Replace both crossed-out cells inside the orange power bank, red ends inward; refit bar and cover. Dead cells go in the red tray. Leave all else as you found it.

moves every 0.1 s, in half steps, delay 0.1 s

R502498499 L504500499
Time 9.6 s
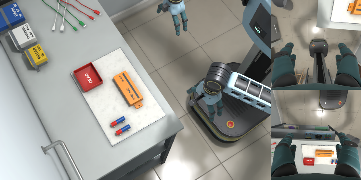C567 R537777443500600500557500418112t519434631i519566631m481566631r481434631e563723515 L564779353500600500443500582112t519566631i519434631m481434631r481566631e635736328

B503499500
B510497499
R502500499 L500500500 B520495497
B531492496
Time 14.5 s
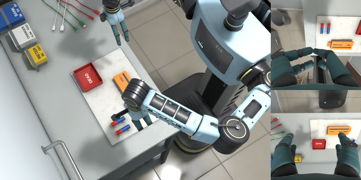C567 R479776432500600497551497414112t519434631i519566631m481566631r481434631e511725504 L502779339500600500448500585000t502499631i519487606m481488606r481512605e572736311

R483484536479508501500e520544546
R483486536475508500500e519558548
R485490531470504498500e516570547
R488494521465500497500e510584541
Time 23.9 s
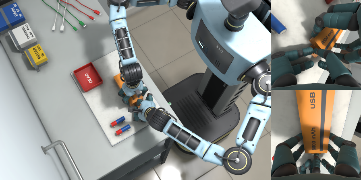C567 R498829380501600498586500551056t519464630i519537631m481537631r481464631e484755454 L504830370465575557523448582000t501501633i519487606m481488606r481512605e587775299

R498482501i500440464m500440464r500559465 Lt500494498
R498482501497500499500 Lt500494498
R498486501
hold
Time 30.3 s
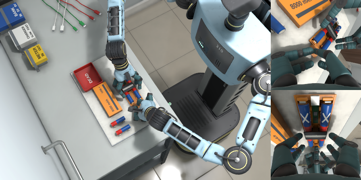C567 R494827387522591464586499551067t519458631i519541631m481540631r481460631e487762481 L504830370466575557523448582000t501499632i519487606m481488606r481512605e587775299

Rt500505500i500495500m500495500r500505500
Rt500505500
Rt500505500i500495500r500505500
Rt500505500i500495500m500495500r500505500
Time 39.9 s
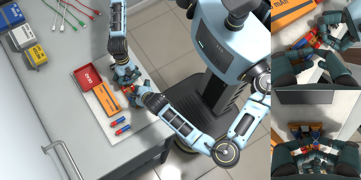C567 R493833397519593468586500551008t519488607i519512607m481504607r481495607e490763488 L502827385466575557523448582000t501499632i519487606m481488606r481512605e577774304

R502496499t500512491i500482484m500484484r500516484
Rt500514489i500480481m500482481r500518481
R501494497t500516487i500478477m500480478r500520478
Rt500517485i500477474m500479475r500521475
R501494497t500517484i500476473m500478474r500522474
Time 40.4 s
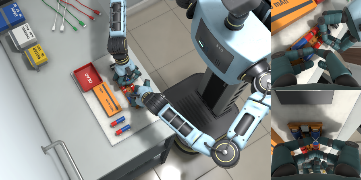C567 R493833397519593467586500551008t519488608i519512608m481504607r481495607e490763488 L502827385466575557523448582000t501499632i519487606m481488606r481512605e577773304

Ri500476472
R500494500t500518484i500475471m500478473r500522473
R500494500
hold
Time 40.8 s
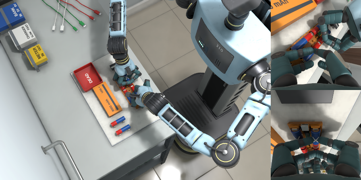C567 R493832397519592467586500551008t519488608i519512608m481504607r481495607e490763489 L502827385466575557523448582000t501499632i519487606m481488606r481512605e577773304

R500494500t500518482i500475469m500478472
R502494499
R502492499
hold
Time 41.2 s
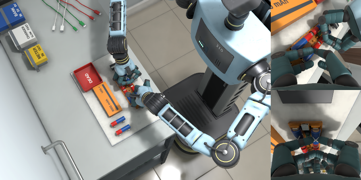C567 R493832397519592467586500551008t519488608i519512609m481504607r481495607e490762489 L502827385466575557523448582000t501499632i519487606m481488606r481512605e577773304

hold
R500496500 Lt499493497
R500496500
R500494500t500517483i500475468
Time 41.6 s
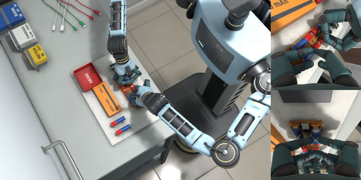C567 R493831397519593467586500551007t519488608i519512609m481504607r481495607e490762489 L502827385466575557523448582000t501500632i519487606m481488606r481512605e577773304

hold
hold
R502496499
Rt500516486i500477472m500479476r500521476
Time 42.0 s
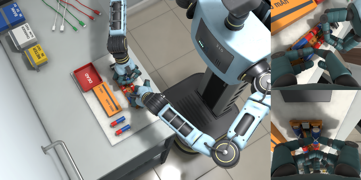C567 R493830397519593467586500551007t519488608i519512609m481504607r481495607e490762489 L502827385465575557523448582000t501500632i519487606m481488606r481512605e577773304

R502496499t500514489i500479477m500482481r500518481
R500496500t500511492i500482482m500484486r500516486 Lt500492496
R500494500t500508495i500485486m500488490r500512490
R497490499
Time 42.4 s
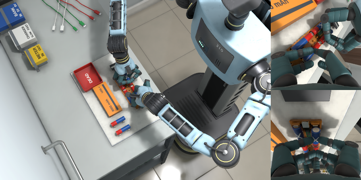C567 R493830397519593467586500551008t519488608i519512609m481504608r481495608e490762489 L502828385466575557523448582000t501500632i519487606m481488606r481512605e577773304

R491472499500504500500
R478454499502510499500
R447452499503528497500
R411462501504544494500 Lt499492497
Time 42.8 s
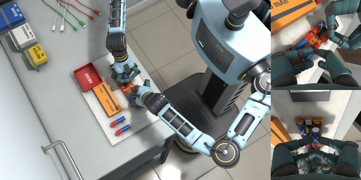C567 R490824397518593467589499546008t519488608i519512608m481505608r481495608e490760490 L502828385466575557523448582000t501500632i519487606m481488606r481512605e577773304

R382480501504560492500
R367490502504568492500t500510493i500483484m500485486r500515486e494494487
R361498502503570490500t500512491i500481481m500483483r500517483e491496480
R362500504503570490500t500514489i500479477m500481480r500519480e489496474 Lt500493497
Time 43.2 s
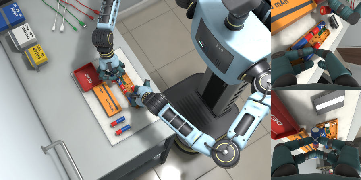C567 R470821397511593464599494513008t519488608i519512608m481504608r481495608e489759488 L502827385465575557523448582000t501500633i519487606m481488606r481512605e577774304

R374502502502564493500t500516486i500478473m500479476r500521476e487498469
R391506502501556496500t500517484i500476470m500478473r500522473e487498469
R424510501501540497500t500518483i500476468m500477471r500523471e491502475
R456514501500526500500
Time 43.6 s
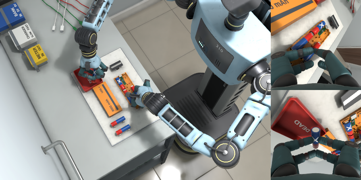C567 R451822397503593463598489482008t519488608i519512608m481504607r481495607e488759483 L502827384465575557523448582000t501500633i519487606m481488606r481512605e577774304

R481512500500512500500 Lt500493496
Rt500516486i500477472m500479475r500521476
Rt500514489i500479477m500481480r500518480
Rt500511492i500482482m500484485r500516485
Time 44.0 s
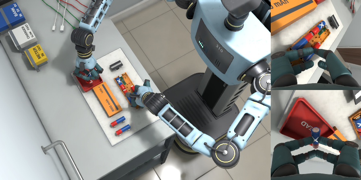C567 R449824397501593462597489477008t519488608i519512608m481504608r481495607e487760482 L502828385466575557523448582000t501500632i519487606m481488606r481512605e577774304

Rt500509495i500485486m500487489r500513489
Rt500508495m500488489r500512490
Lt499492497
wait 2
R501498497
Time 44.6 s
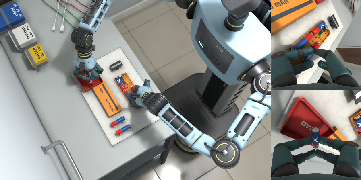C567 R449824397501593462597489477008t519488609i519512608m481505608r481495608e487760483 L502827385466575557523448582000t501500632i519487606m481488606r481512605e577774304

hold
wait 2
R503522497504500499500
R507544495506500500500 Lt500492496
R507552495
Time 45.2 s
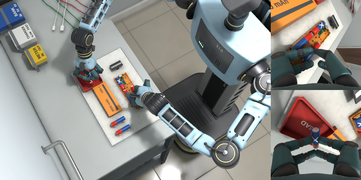C567 R449824397501593463597489476008t519488609i519512608m481505608r481495608e487760482 L502827385465575557523448582000t501500632i519487606m481488606r481512605e577774304

R505544496
hold
R500512500
hold
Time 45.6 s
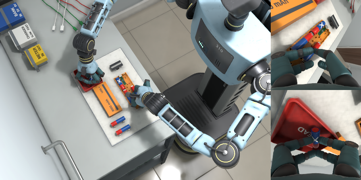C567 R450831397501594465597490476008t519488609i519512608m481505608r481495608e487762480 L502828385466575557523448582000t501500632i519487606m481488606r481512605e577774304

hold
hold
hold
R502498499t500505497i500493495m500493495r500507495 L501492497
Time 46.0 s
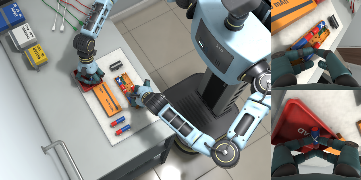C567 R449832397501594465597490476007t519487609i519511608m481505608r481495608e487763480 L502828385466575557523448582000t501500632i519487606m481488606r481512605e577774304

Rt500500499i500500501m500499500r500499500 L496474495
Rt500498500i500502500m500502500r500498500 L472468480
R504492499t500495500i500505500m500504499r500496499 L448474467t499499499
R512470498500496500500t500492500i500509500m500512499r500490499 L451498468t499505502
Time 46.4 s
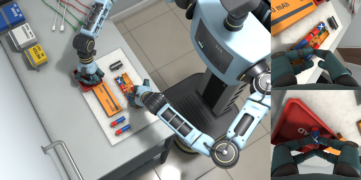C567 R449832397501594465597490476010t519486609i519512608m481507609r481492609e487762480 L499824383466576556522448583000t502492629i519487606m481488606r481512605e576772304

R525448498499486503500t500495500i500506501m500511500r500490500 L467522480t500507503
R557446495499464504500t500499500i500503501 L486534490
R590460492498444507500e505482520 L497534497
R614480488497428510500 L502522499
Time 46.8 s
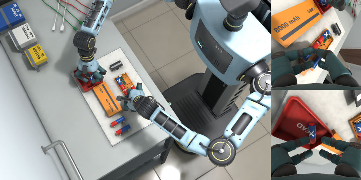C567 R454825396503594465599491487022t519481609i519519609m481517609r481483609e488760483 L493827380467576556522448583000t501499632i519487606m481488606r481512605e575774306

R624492486495420510500
R623500487494418508500 L503516501t499499500
R616504487494422506500
R592510491495440504500 Lt499498499
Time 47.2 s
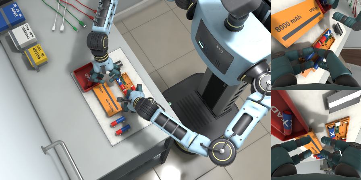C567 R474823394513593466596498529021t519482609i519519609m481518609r481482609e488760485 L493828379465575557522448582000t502501633i519487606m481488606r481512605e575775306

R564516495496458501500 Lt499497499
R534514499498478501500 Lt499497498
R515508499 Lt499496498
hold
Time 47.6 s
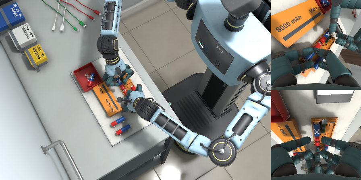C567 R484825393519593468586500551021t519482609i519519609m481518609r481482609e488761485 L493828379465575557523448582000t501502633i519487606m481488606r481512605e575775306

hold
Lt499495498
hold
hold
Lt499494497
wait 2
R503520497
R504540492498500501500
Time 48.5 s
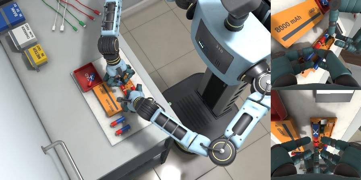C567 R484825393519593468586500551021t519482609i519519609m481518609r481482609e488761484 L493828379465575557523448582000t501501633i519487606m481488606r481512605e575775306

R504548492 Lt499494497
R502540495
R502524499
Re499498498 Lt499493497
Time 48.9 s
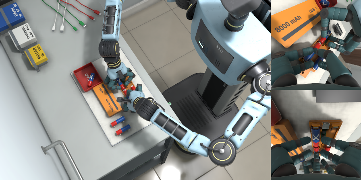C567 R485832392519593468586500551021t519482609i519519609m481518609r481482609e488764483 L493828379465575557523448582000t501501632i519487606m481488606r481512605e575775306

R500504500
hold
hold
hold
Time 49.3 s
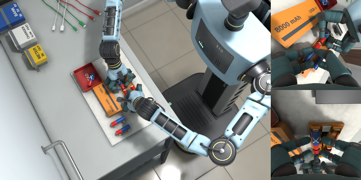C567 R485833392519593467586501551021t519482609i519519609m481518609r481482609e488763483 L493828379465575557523448582000t501500633i519487606m481488606r481512605e575775306

Rt500505500i500495500m500495500r500505500 Lt499493497
hold
Rt500505500i500495500m500495500
Rt500500499i500499500m500495500r500505500 Lt499492497
Rt500500499i500500499m500495500r500505500
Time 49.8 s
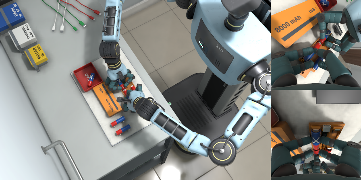C567 R485833392519593467586501551014t519485610i519515610m481513609r481487609e488763483 L493827379465575557523448582000t501500633i519487606m481488606r481512605e575775306

Rm500495500r500505500
Rm500495500r500505500
Rm500495500r500505500 Lt499492496
Rm500500499r500500499
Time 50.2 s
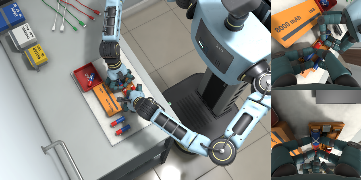C567 R485833392519593467586501551015t519485609i519516609m481507609r481492609e488763483 L493827379465575557523448582000t501500633i519487606m481488606r481512605e575775306

Rt500508494i500487492m500490491r500510491
Rt500515487i500478480m500481479r500519479 Lt499493496
Rt500519481i500475472m500477472r500523472
Ri500477475r500521474 Lt499494497
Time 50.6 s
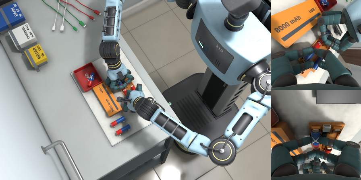C567 R485833392519593467586501551011t519485608i519512607m481505606r481495606e488763483 L493827379465575557523448582000t501500633i519487606m481488606r481512605e575775306

Rt500520481r500521475 Lt499493496
hold
hold
hold
R500498500
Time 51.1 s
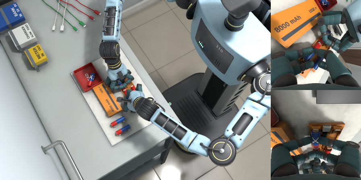C567 R485833392519593467586501551011t519485609i519512607m481504606r481496606e488763483 L493828379465575557523448582000t501500632i519487606m481488606r481512605e575775306

R500496500
Lt499492496
hold
R500494500
hold
R500492500
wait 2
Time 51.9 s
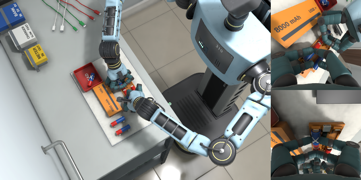C567 R485833392519593467586501551008t519488607i519512607m481504606r481496606e488763483 L493828380465575557523448582000t501500632i519487606m481488606r481512605e575775306

R500494500t500517483i500476474m500478474r500522474
R500494500
hold
R500492500
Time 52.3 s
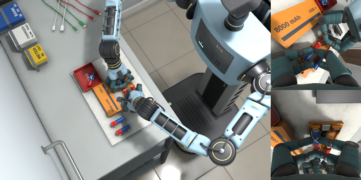C567 R485832392519593467586501551008t519488607i519512608m481504606r481496606e488763483 L493828380465575557523448582000t501500632i519487606m481488606r481512605e575775306

hold
hold
R502494499 Lt499492497
R502494499
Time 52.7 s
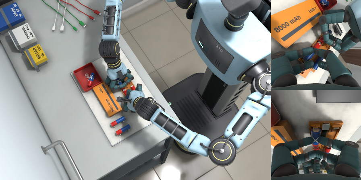C567 R485832392519593467586501551008t519488607i519512608m481504606r481496606e488763483 L493827379465575557523448582000t501500632i519487606m481488606r481512605e575775306

hold
R500494500
Lt499492496
R500496500
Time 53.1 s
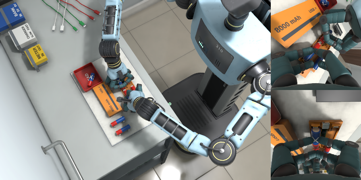C567 R485831392519593467586501551008t519488607i519512608m481504606r481496606e488763483 L493827379465575557523448582000t501500633i519487606m481488606r481512605e575775306

R500496500
hold
R500496500t500517484i500476472
R502496499
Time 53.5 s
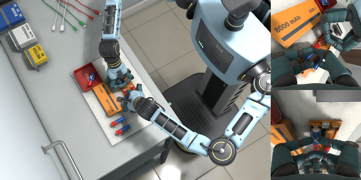C567 R485831392519593467586501551008t519488607i519512608m481504606r481496606e488763483 L493827379465575557523448582000t501500632i519487606m481488606r481512605e575775306

hold
R502496499
R500496500
R498490501
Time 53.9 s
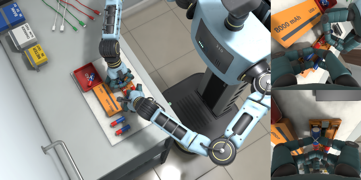C567 R485830392519593467586501551008t519488607i519512608m481504606r481496606e488762483 L493827379465575557523448582000t501500632i519487606m481488606r481512605e575775306

R492472503500502500500
R480454505500506500500
R449452511501518502500
R413464517501530502500
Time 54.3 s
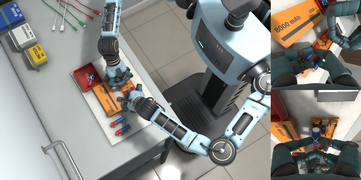C567 R482824393517593467588501548008t519488607i519512608m481504606r481496606e488761485 L493827379465575557523448582000t501500632i519487606m481488606r481512605e575775306

R383480524499540504500
R367492527499546504500e502494506 Lt500492496
R364498528500548506500e499494498
R364500528500548506500e497496491
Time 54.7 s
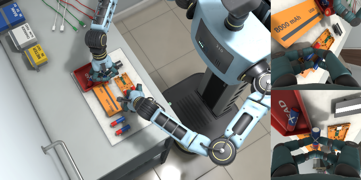C567 R462822397508593464596502526008t519488607i519512608m481504606r481496606e489760486 L493827380465575557523448582000t501499632i519487606m481488606r481512605e575775306

R376504526502544506500e495500485
R393506522502538506500e494500483
R425512515501526504500e494502483
R456514509501516504500
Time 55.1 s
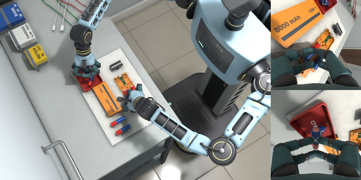C567 R444823401498593463600504505008t519488607i519512608m481504606r481496606e488760483 L493827380465575557523448582000t501500632i519487606m481488606r481512605e575775306

Ri500476470 Lt499492496
hold
hold
hold
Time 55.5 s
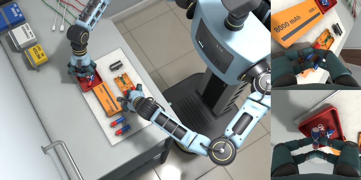C567 R441824401496593464600505502008t519488607i519512608m481504606r481496606e487760482 L493827380465575557523448582000t501500632i519487606m481488606r481512605e575775306

R498522501503500501500
R495542504504502501500
R495550504
R499540503
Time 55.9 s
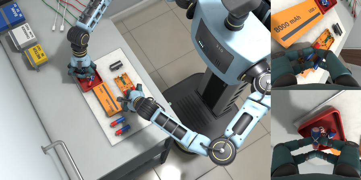C567 R441829402495594465600505501008t519488607i519512608m481504606r481496606e487762481 L493827380465575557523448582000t501500632i519487606m481488606r481512605e575775306

R500524500
hold
hold
hold
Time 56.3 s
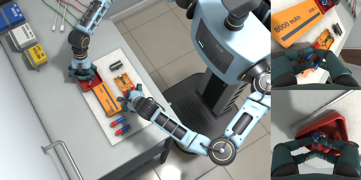C567 R441832402495594466600506501008t519488607i519512608m481504606r481496606e487763481 L493827380465575557523448582000t501500632i519487606m481488606r481512605e575775306

hold
R500498500502500499500t500509493i500485486m500487488r500513488
Rt500500501i500499500m500499500r500500501
Rt500498500i500502500m500502500r500498500
R502496499t500495500i500505500m500504499r500496499
R502480499t500493500i500508500m500510499r500490499
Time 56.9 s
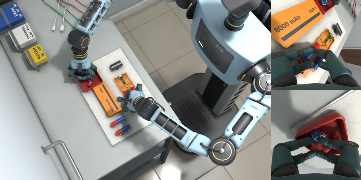C567 R441832402495594466600505501009t519487607i519512608m481507608r481493607e487763481 L493827380465575557523448582000t501500632i519487606m481488606r481512605e575775306

R502460499t500496501i500505501m500510501r500490501
R500432500m500508502r500492502
R500416500t500500501r500495502
R499428498m500503501 Lt499493497
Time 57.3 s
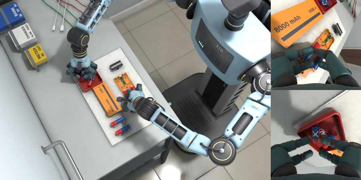C567 R441827402495594466600505501020t519482608i519518609m481516608r481484608e487761482 L493827380465575557523448582000t501500632i519487606m481488606r481512605e575775306

Re499482503
hold
hold
Lt499492496
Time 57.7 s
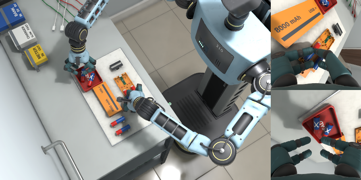C567 R441818402495594466600505501020t519482609i519518609m481518609r481482609e487758482 L493827379465575557523448582000t501500632i519487606m481488606r481512605e575775306

hold
Rt500498503i500502503m500502503r500498503
Rt500488513i500512513m500511513r500488513
Rt500473521i500529521m500529521r500471521
Rt500463519i500540519m500540519r500460519
